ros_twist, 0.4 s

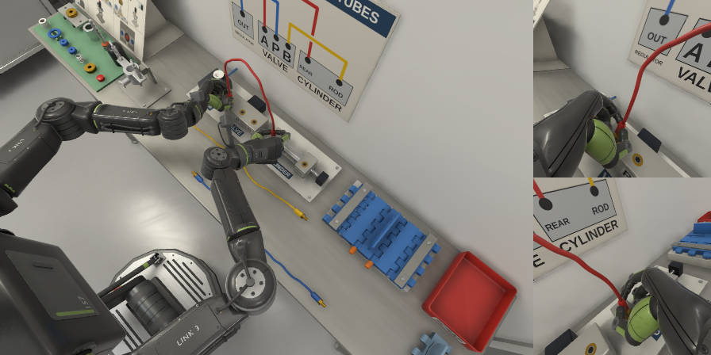R 693 -24 75, 72 39 -57, 53 -85 8, 2, tips 19 35 106, 21 57 108, 6 46 62, -10 44 55, -22 42 50. L 696 149 77, 73 -39 -56, -53 -84 -9, 1, tips 18 -34 106, 19 -57 108, 6 -45 63, -10 -43 56, -22 -42 51. Base. Camera 363 -298 789, 28 25 -93, 69 -73 1

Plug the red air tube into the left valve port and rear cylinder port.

right_twist: {linear: {x: 0.001, y: 0.001, z: -0.005}, angular: {x: 0.00, y: 0.00, z: 0.00}}
right_gripper: {position: 0.000}
right_thumb: {thumb_x: 0.004, thumb_y: 0.016, thumb_z: -0.009}
right_index: {index_x: 0.004, index_y: -0.011, index_z: -0.008}
right_middle: {middle_x: 0.000, middle_y: 0.000, middle_z: 0.000}
right_ring: {ring_x: 0.000, ring_y: -0.003, ring_z: 0.001}
right_little: {little_x: 0.000, little_y: 0.000, little_z: 0.000}
left_twist: {linear: {x: 0.000, y: -0.002, z: -0.002}, angular: {x: 0.00, y: 0.00, z: 0.00}}
left_gripper: {position: 0.000}
left_thumb: {thumb_x: 0.002, thumb_y: -0.012, thumb_z: -0.009}
left_index: {index_x: 0.005, index_y: 0.013, index_z: -0.010}
left_middle: {middle_x: 0.000, middle_y: 0.000, middle_z: 0.000}
left_ring: {ring_x: 0.000, ring_y: 0.000, ring_z: 0.000}
left_little: {little_x: 0.000, little_y: 0.000, little_z: 0.000}
cmd_vel: {linear: {x: 0.000, y: 0.000}, angular: {z: 0.000}}
